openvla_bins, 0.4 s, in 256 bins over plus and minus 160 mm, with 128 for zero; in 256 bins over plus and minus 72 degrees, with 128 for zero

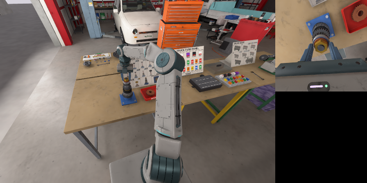R -88 -99 810, 0 72 69, 100 1 0, 44. Camera 722, 0 -72 -69

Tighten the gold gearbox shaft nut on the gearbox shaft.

128 128 128 128 128 128 49
